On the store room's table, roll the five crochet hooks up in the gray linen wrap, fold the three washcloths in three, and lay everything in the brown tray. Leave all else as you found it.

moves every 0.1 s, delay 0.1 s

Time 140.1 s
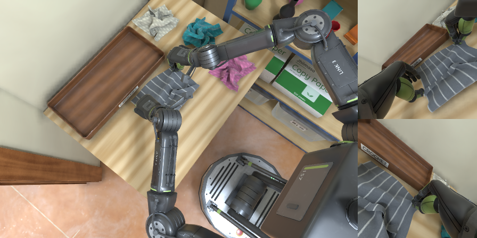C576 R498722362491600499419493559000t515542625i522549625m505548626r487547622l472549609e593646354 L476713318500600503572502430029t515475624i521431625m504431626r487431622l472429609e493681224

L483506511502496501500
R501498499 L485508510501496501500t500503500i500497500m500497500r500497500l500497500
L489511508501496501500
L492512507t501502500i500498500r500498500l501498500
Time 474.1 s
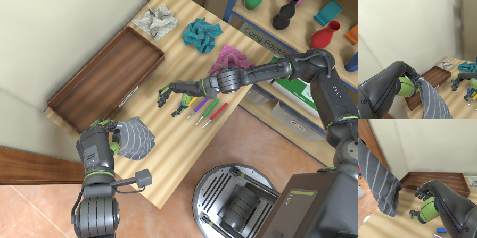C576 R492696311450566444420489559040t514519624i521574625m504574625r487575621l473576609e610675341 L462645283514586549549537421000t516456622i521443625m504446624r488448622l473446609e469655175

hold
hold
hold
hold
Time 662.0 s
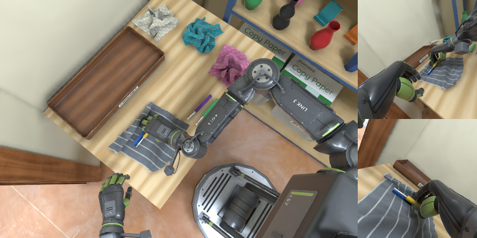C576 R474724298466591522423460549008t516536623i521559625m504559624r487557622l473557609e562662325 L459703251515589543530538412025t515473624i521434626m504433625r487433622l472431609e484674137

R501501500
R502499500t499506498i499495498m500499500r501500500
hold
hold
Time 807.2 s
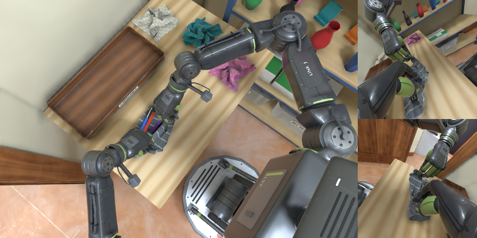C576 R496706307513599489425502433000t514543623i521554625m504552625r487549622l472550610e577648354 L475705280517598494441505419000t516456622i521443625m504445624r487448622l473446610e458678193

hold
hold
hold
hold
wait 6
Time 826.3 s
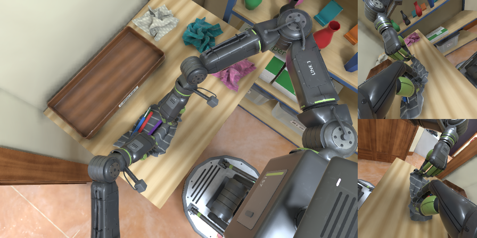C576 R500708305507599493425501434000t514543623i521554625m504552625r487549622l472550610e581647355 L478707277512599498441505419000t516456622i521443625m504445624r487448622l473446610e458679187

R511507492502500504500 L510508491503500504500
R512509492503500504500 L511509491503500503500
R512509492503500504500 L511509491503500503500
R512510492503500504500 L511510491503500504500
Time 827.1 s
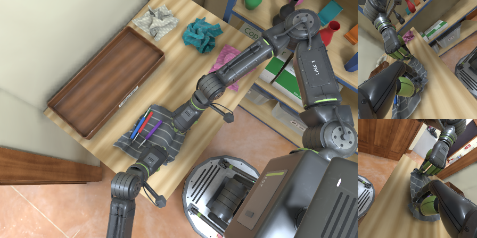C576 R508716299497600500425498434000t514543623i521554625m504552625r487549622l472550610e587649356 L486716270502600505441505420000t516456622i521443625m504445624r487448622l473446610e461683177

R508512495 L507512494
R507511496 L506511495500500501500
R506511496 L506510495
R505510497 L505509496
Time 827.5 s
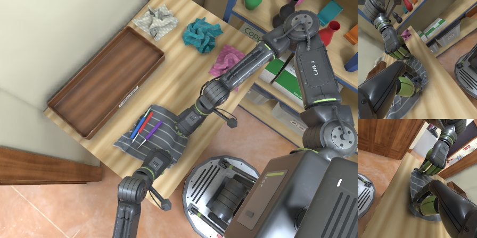C576 R511722297496600501425498433000t514543623i521554625m504552625r487549622l472550610e588651356 L489722268500600506441505420000t516456622i521443625m504445624r487448622l473446610e462686174

R504508497 L503508497
R503506498 L502507497
R502503499t501501500i500498499m500501500r500502500l500502500 Lt501494498i500507498
Rt501496501i500502500m500504501r500507500l499506500 L501500499
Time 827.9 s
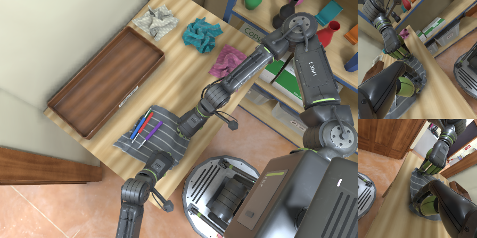C576 R512726297496600501425498433000t514542623i521554625m504553625r487549622l472551610e588652356 L489725267500600506441505420000t516456622i521443625m504445624r487448622l473446610e463687172

Rt501493501i500504500m500506500r500508500l500507500 Lt500498499i500505498m501500500r500498500l500498500
Rt501493501m500505500r500508500l500507500 Lt500504501i500501499m500498501r500495500l500495500
R500499499m500503500l500505500 Lt499508502i500499500m500496501r500493500
Rt500495500i500504500m500504500r500506500l500506500 Lt499512502i500495500m500493501r500492500l499492500
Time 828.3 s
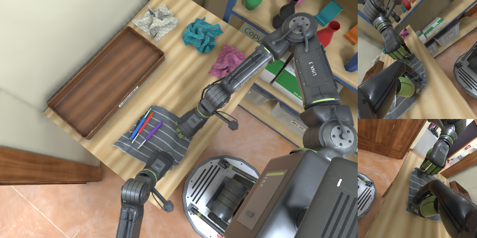C576 R512726297496600501425498433008t515535624i521558625m504558625r487558622l472559609e588653356 L489725267500600506441505420001t515459623i521444625m504444625r487444622l473442610e463687172

Rt500497500r500504500l500505500 Li500495501m500495501l500494500
Rm500502500 Lt500505500
Lt500501500
Rt500497500i500503500m500503500r500503500l500503500 Lt500502500i500497500m500497500r500497500l500497500
hold
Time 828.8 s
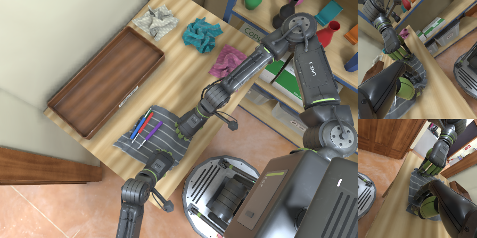C576 R512726297496600501425498433013t515533624i521561625m504561625r487562622l472564609e588653356 L489725267500600506441505420015t515468624i521439626m504439626r487439622l472436610e463687172

Li500498500
hold
Rt500498500i500502500m500502500r500502500l500502500 Lt500502500i500498500m500498500r500498500l500498500
hold
Li500499500m500499500
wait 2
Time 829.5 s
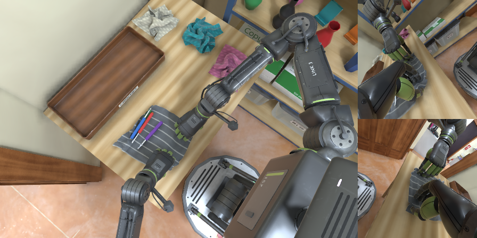C576 R512726297496600501425498433022t515528624i521566625m504566625r487566622l472568609e588653356 L489725267500600506441505420022t514471624i521435626m504434626r487434622l472432610e463687172

R502490501t500499500l500501500 L500490499t501501500i500499500m500499500r500499500l500499500
R502481503t500497500i500502500m500502500r500502500l500502500 L498481498t501503500i500497500m500498500r500497500l500497500
R500474506500501501500 L493474498501499500500
R497472510500502501500i500503500m500503500r500503500l500502500 L487472499501497500500t500503500m500498500
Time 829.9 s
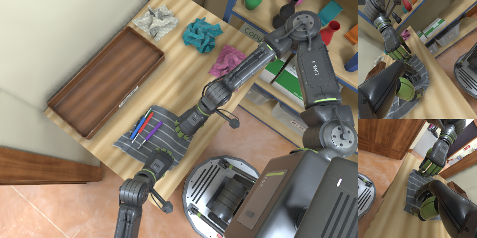C576 R512721298496600501425498433025t515527624i521567625m504567625r487567622l472569609e589651356 L488720267500600506441505419025t515473624i521433626m504433626r487433622l472431610e463685173

R488475518500504503500 L477476503501493501500i500499500m500498500
R479482525500508504500t500499500l500502500e503492500 L468483509502487502500i500499500r500499500l500499500
R473488527500510504500e497493500 L463488513503484502500
R470490527500511504500t501498500i500501500m500501500r500501500 L461491516503483502500t500501501i500499500m500499500r500498500l500498500
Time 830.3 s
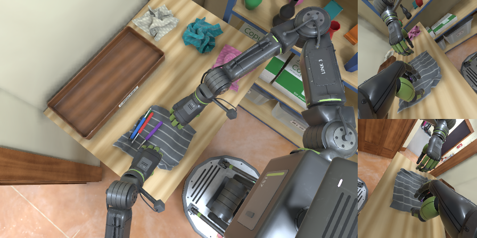C576 R504711308491600502419494442029t514525624i521569625m504569625r487570622l472572609e592646357 L475710270497600509455507411029t515475624i521431626m504431626r487431622l472429610e460680172

R469493526500512503500 L462494517502483501500i500499500
R469495524500512502500l500501500 L464495518501484500500t500501500m500499500
R470496522499512502500t500499500 L467495518501486500500
R473497520499512501500 L471497517501488500500
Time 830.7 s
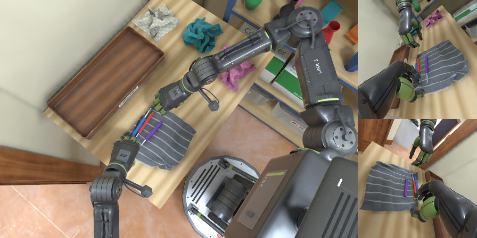C576 R490709319488599502410490457031t515524624i521570625m504570625r487570622l472572609e586646356 L459708278495599510477508403031t515476624i521430626m504430626r487429622l472427610e459679177

R478498516500510501500e485496497 L477498514501490501500
R483498512500508501500e487497497 L482498511501492501500e497497510
R492498506 L490499506
R498498502
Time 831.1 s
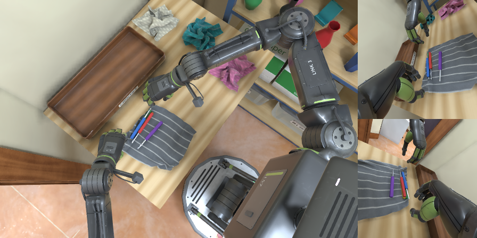C576 R483709324488599503406490468031t515523624i521570625m504570625r487570622l472573609e581645355 L451708283494599510488509401031t515476624i521430626m504430626r487429622l472427610e458679181

hold
R501499499
hold
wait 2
R501500499
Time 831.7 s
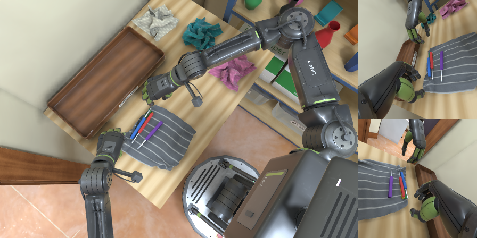C576 R482709324488599503406490468031t515523624i521570625m504570625r487570622l473573609e581646355 L451708283493599510488509401031t515476624i521430626m504430626r487429622l472427610e458679182

hold
hold
hold
R502499502499498501500
R503499505497496503500
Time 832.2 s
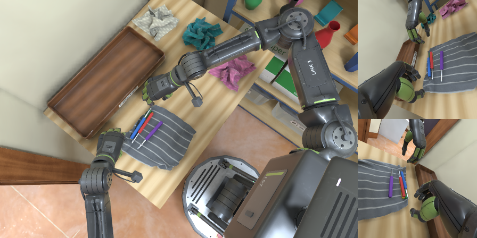C576 R483709324488599503406490468031t515523624i521570625m504570625r487570622l473573609e581646355 L451708283493599510488509401031t515476624i521430626m504430626r487429622l472427610e458679182

R503499509496495504500
R503500510495493505500
R503501511495492506500
R504503513494492507500
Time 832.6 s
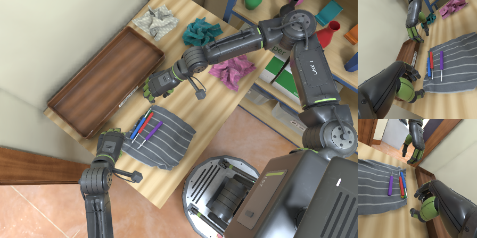C576 R483709327483598497410483461031t515523624i521570625m504570625r487570622l473573609e585650356 L451708283493599510488509401031t515476624i521430626m504430626r487429622l472427610e458679182

R504503513494491508500
R504504513494491509500
R503505513494491510500
R503506514494491510500
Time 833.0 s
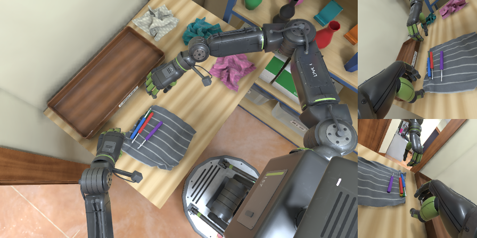C576 R484711332473595485418469452031t515523624i521570625m504570625r487570622l473573609e590661356 L451708283493599510488509401031t515476624i521430626m504430626r487429622l472427610e458679182

R503507513494491511500
R503508511494492511500
R503509510495493511500
R503510509495493511500
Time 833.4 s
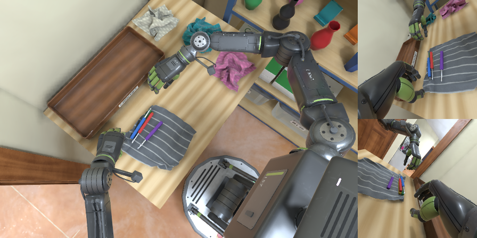C576 R485714338461588472430452446031t515523624i521570625m504570625r487570622l473573609e591672354 L451708283493599510488509401031t515476624i521430626m504430626r487429622l472427610e458679182

R502510508496494510500
R502510507497495509500e491523490
R502508506497496507500e491521490
R502507504497497505500e492515492
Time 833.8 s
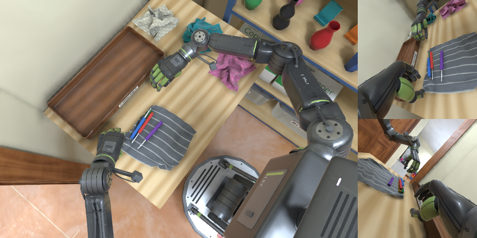C576 R485718341451579463444439444031t515523624i521570625m504570625r487570622l473573609e589682350 L451708283493599510488509401031t515476624i521430626m504430626r487429622l472427610e458679182

R501503501499499503500e495508496
hold
hold
R500499499500500500500
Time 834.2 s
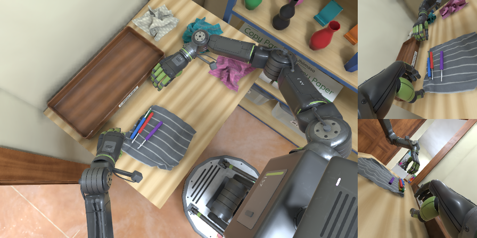C576 R485720342448575460448435445031t515523624i521570625m504570625r487570622l473573609e587686348 L451708283493599510488509401031t515476624i521430626m504430626r487429622l472427610e458679182

hold
hold
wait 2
R500498499
hold
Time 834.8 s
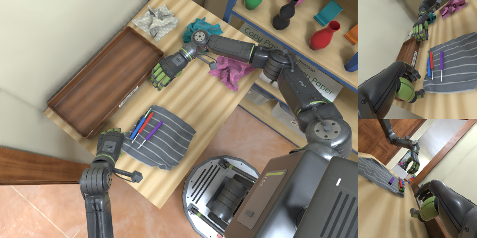C576 R485720342448575459448435445031t515523624i521570625m504570625r487570622l473573609e587686348 L451708283493599510488509401031t515476624i521430626m504430626r487429622l472427610e458679182

hold
hold
R500497498499502498500
R500495496499504495500 L500499500500501500500
R500494496499506493500e507500501 L500499500500503500500
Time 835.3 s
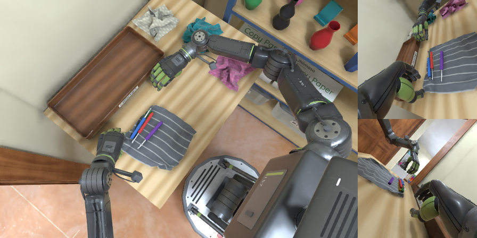C576 R485719342449576460447435446031t515523624i521570625m504570625r487570622l473573609e587686348 L451708283493599510488509401031t515476624i521430626m504430626r487429622l472427610e458679182

R500494496498507493500t500501500 L500499501500503500500
R499494495497509492500 L499499501499503500500
R498493494497510491500 L499500501499504499500
R498493494497510491500 L499501501499504499500
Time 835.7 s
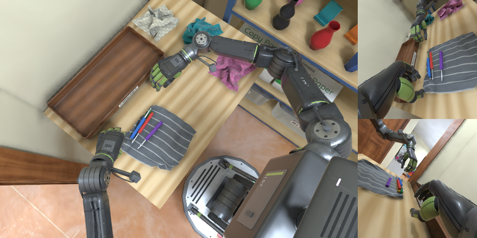C576 R485718341453580462435440454031t515524624i521570625m504570625r487570622l473573609e591685349 L450708284494599510484509402031t515476624i521430626m504430626r487429622l472427610e458679183

R498494493498511490500r500499500l500499500 L499501501499504500500
R498493493498512489500t500505499i500498500m500499500 L499501502500504500500
R498493492497513489500t499500500i500501500m500501500 L499501502500505500500r500501500
R498494492497514490500t500504499i500499500m500499500 L499502502499505500500
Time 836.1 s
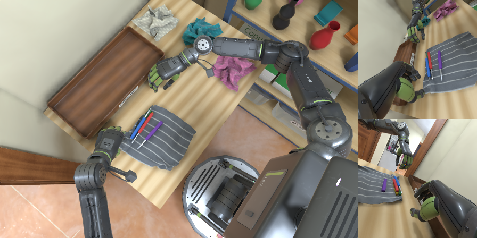C576 R484716338460586467420450468030t515525624i521569625m504570625r487570622l473572609e594679352 L450709285495599509478508403031t515476624i521430626m504430626r487429622l472427610e458679185

R498495491497515490500t500498500i500501500m500501500 L499502502499505500500
R497496491497516490500t500503500i500498500m500499500e495468508 L499503502499505499500
R496497491497516490500t500497501i500501500m500501500r500499500l500499500e491464507 L499503502499505499500
R497498491498516490500t500503500i500498500m500499500e490467505 L499503501499505500500
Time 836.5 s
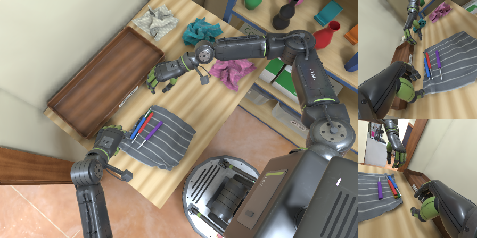C576 R482714335468590471407464491027t515527624i521569625m504570625r487569622l473572609e594664356 L449711286497600508470506405031t515476624i521430626m504430626r487430622l472427610e458679189

R497499491498515491500t500499500i500501500m500501500e490480502 L499503501500505500500m500501500l500501500
R497499492498515491500t500504499i500498500m500499500e491494500 L499504502500505499500
R496498492499516491500t500499500i500501500m500501500l500499500e490501499 L499504503499505499500
R496500492499517491500t500504500i500498500m500499500 L499505503499505499500
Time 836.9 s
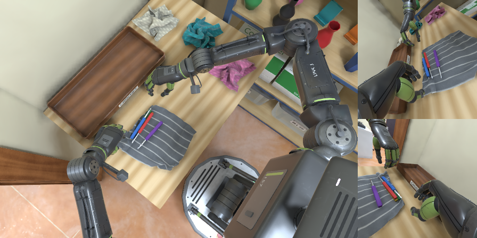C576 R481714332474594476404477513026t515528624i521568625m504570625r487569622l473571609e589659356 L448713287498600507463506407031t515476624i521430626m504431626r487430622l472428610e458679192

R495499492499518492500t500498500i500501500m500501500 L499504502499505499500
R496500492499518492500t500503500i500498500m500499500 L498505502499505500500
R497499493500517493500t500497500i500499500m500498500 L499505502500504500500
R497499493500516494500i500499500 L499506502500504499500
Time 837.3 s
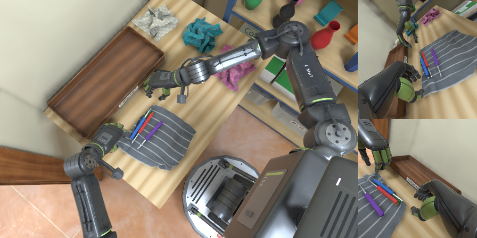C576 R480715329480596480407488535026t515528624i521568625m504570625r487569622l473570609e585661355 L448715289500600505457505410031t515476624i521430626m504431626r487430622l472428610e458679195

R498501494499515494500 L499506502499504499500
R498503495499514495500 L499505502499503499500
R498505496500514496500 L500504502500503500500
R499507495500513497500e484502495 L500504501500503500500
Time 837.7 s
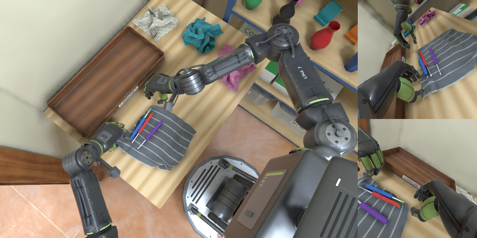C576 R479716327484597483417496555026t515526624i521567625m504568625r487569622l473570609e577662354 L447718290501600505452505412031t515476624i521430626m504431626r487430622l472428610e459680199

R500507495499511497500 L500504501
R500506497499510498500 L500504501499501499500
R500506497500508498500 L500503501499502500500
R500503498500505499500 L500501500
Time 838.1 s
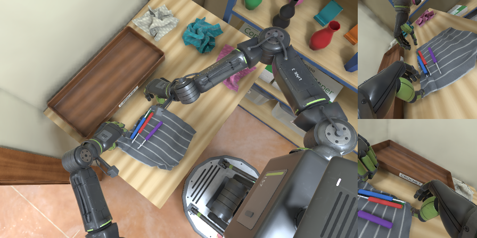C576 R478719326485598485429500570026t515526624i521567625m504568625r487569622l473570609e571664351 L447720291503600504449504414031t515476624i521430626m504431626r487430622l472428610e460680201

hold
R501499499500501500500
R501499499
hold
